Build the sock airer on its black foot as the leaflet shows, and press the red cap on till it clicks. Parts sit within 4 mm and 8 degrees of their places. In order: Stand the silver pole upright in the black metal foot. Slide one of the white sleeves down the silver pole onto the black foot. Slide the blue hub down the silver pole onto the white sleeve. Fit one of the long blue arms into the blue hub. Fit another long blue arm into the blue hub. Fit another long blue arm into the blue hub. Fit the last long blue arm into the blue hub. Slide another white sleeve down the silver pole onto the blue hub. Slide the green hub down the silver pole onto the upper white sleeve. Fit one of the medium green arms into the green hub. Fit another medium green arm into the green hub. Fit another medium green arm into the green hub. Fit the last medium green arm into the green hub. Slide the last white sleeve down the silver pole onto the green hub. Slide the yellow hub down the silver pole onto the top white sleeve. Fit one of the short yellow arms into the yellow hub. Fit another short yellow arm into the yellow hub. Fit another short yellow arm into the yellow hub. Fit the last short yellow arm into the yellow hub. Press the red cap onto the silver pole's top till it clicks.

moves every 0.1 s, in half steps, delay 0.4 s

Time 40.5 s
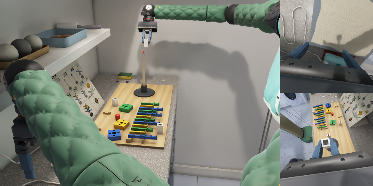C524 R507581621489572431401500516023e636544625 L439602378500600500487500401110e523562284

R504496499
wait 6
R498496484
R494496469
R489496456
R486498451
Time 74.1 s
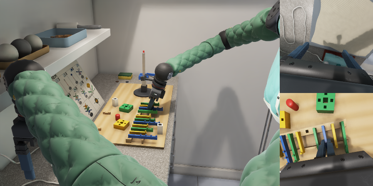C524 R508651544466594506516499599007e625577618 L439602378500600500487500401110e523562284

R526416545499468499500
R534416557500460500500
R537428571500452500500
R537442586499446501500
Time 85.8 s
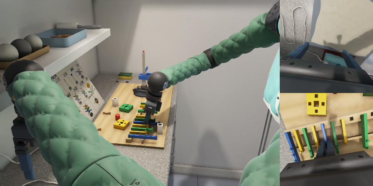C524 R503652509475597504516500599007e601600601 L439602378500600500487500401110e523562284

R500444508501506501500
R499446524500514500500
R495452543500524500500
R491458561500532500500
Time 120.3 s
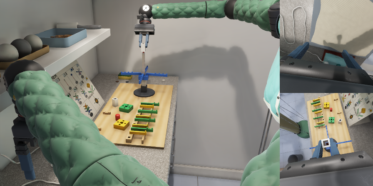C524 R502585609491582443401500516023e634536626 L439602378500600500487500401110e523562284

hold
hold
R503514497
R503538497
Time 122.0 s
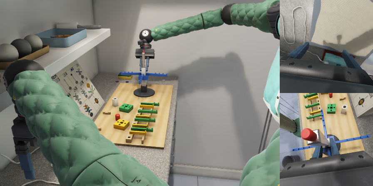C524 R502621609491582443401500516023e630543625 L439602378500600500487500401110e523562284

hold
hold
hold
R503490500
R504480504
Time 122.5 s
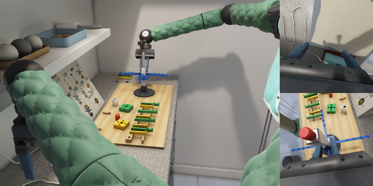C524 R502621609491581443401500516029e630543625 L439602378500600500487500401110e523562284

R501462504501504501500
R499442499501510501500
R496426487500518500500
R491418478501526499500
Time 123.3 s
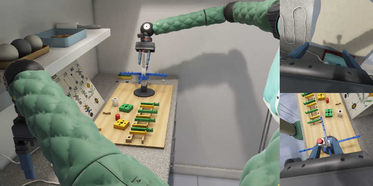C524 R501608609485582445403500526036e634540626 L439602378500600500487500401110e523562284

R470488407501560499500
R473498410501558499500
R475504417501556499500
R476516421500558497500e452516501
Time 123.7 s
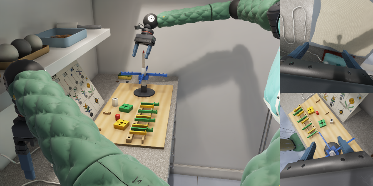C524 R496597596467583455419500559072e640536626 L439602378500600500487500401110e523562284

R479528427500558497500
R480546434501558499500
R485568441500558497500
R486584448500560497500
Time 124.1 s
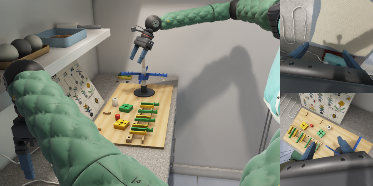C524 R490597577453584474451500587072e639537626 L438602378500600500487500401110e523562284

R489600451500562497500
R492604459500556497500e406564476
R494604466500548497500e418564476
R497594475501536499500e430560474
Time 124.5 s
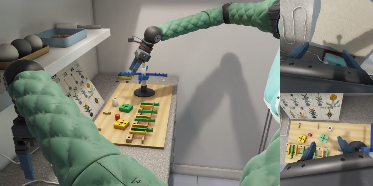C524 R486610564448585496492500600072e627542625 L439602378500600500487500401110e523562284

R500580477500528500500e442554474
R501562484500520500500
R503540491
R501520496500502500500
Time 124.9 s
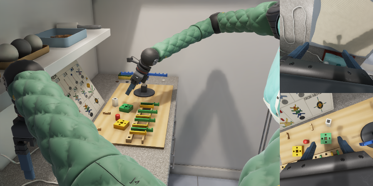C524 R483633556452587515531500595072e611555621 L438603379500600500487500401110e523562284

hold
hold
hold
hold
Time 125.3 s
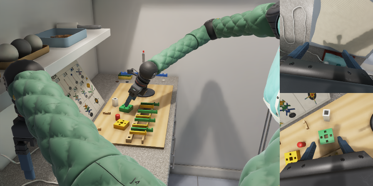C524 R483645553455587521542500591072e604563618 L439602378500600500487500401110e523561284

hold
R501496501
hold
hold
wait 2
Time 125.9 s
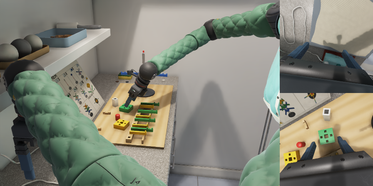C524 R483646553455587521542500591072e603563617 L439602378500600500487500401110e523561284

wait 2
R496508501
R487518504500502500500
R482528507
R480532506
R487528504501500501500
R496518501501500501460
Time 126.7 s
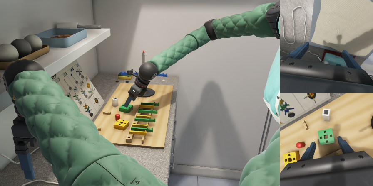C524 R483646553455587521542500591072e603563617 L439602378500600500487500401110e523561284

R501506499501500501460
R503498497500500500460
R503496497500500500490
R501494499500500500490
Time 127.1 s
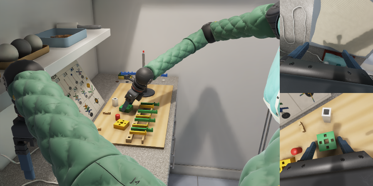C524 R478654555455587521542500591072e600567615 L438602378500600500487500401110e523561284

R501482499500500500490
R503464500e489488500
R507438504e497476506
R510416510500498500500e507468510
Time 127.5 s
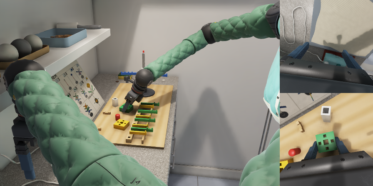C524 R478655555455587521542500591056e600568615 L439602378500600500487500401110e523561284

R516396515500496500500e517458514
R520388522500494500500
R527384529500492500500
R535388536500492500500
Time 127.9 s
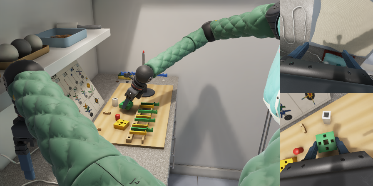C524 R479648556455587522543500591056e601564617 L438603378500600500487500401110e523562284

R540394545500490500500
R545402552500490500500
R551414560500490500500
R558422567500488500500
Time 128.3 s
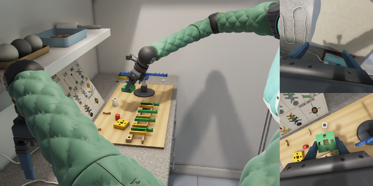C524 R482629560454587520539500592056e611553621 L439602378500600500487500401110e523562284

R562430571500488500500
R564436575500490500500
R568438579500490500500
R566442578500490500500
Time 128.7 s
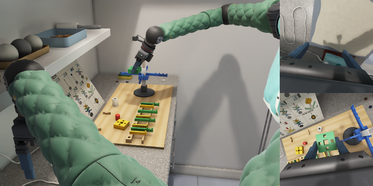C524 R490607570452586516533500595056e628542625 L439602378500600500487500401110e523562284

R552456570500492500500
R536474560500494500500e539490494
R526490548501494499500
R518496534
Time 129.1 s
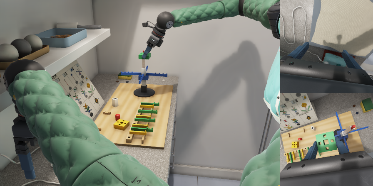C524 R506591589451586512523500597056e652531625 L439602378500600500487500401110e523562284

R507498521501498501500
R497498509
hold
R500496497
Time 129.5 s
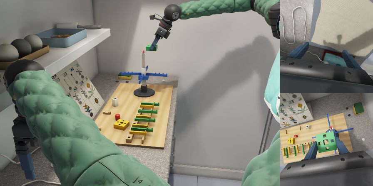C524 R515585603451587509518500598056e666526623 L439602378500600500487500401110e523562284

hold
hold
hold
hold
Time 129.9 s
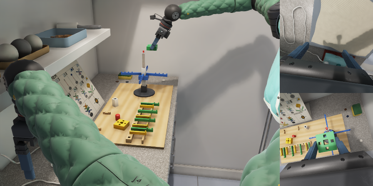C524 R515586607450586509517500599056e667525623 L438602379500600500487500401110e523562284

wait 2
R489496503
R475496506
R461498512
R455498515500500500500
R459504513
R472510509
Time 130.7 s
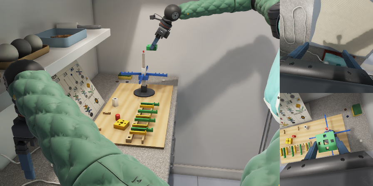C524 R513586607450586509517500599056e666526623 L439602378500600500487500401110e523562284

R487516502
R500516500
R504512496
R503508497
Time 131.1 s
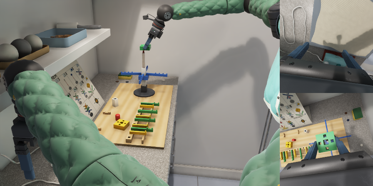C524 R504587610451587508517500599056e657529625 L438603379500600500487500401110e523562284

R503508497
R501506499
R500502497
hold
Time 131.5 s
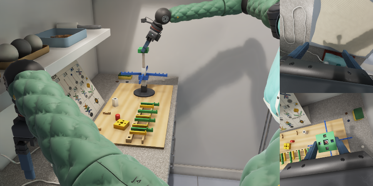C524 R502590611451586509517500599056e655530625 L439602378500600500487500401110e523562284

hold
hold
hold
hold
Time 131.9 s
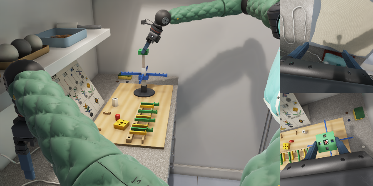C524 R502593611451587509517500599056e654530625 L438602378500600500487500401110e523562284

R503496497
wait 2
R504514496
R504536496
R503562497
R501578499
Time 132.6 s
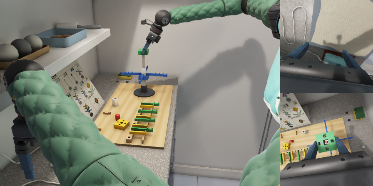C524 R502593611451586509517500599056e655530625 L439602378500600500487500401110e523562284

R503568500
R504548499
R504530499500500500500
R503516497
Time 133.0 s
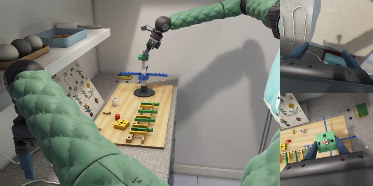C524 R502603611451587509517500599056e653531625 L439602378500600500487500401110e523562284

R503506497
hold
hold
hold
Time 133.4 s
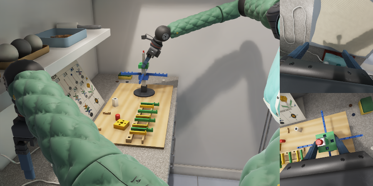C524 R502613611451587508517500599056e651532625 L438602379500600500487500401110e523562284

R503498497499500499512
hold
hold
hold
R504490496
